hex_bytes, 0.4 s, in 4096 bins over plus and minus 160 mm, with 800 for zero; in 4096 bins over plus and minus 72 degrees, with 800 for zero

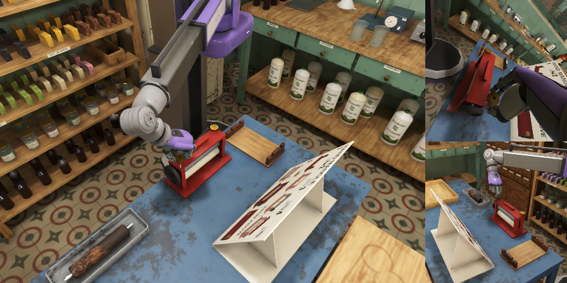R -90 673 582, -3 100 -2, 85 4 52, 22, tips 15 28 121, 24 64 123, 6 65 122, -8 28 64, -17 31 57. Base. Camera 852, 1 72 69, 100 -2 0

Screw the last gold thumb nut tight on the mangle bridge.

8058038127F58007F4EBE800800800800800800800800800800800800800800800800800800
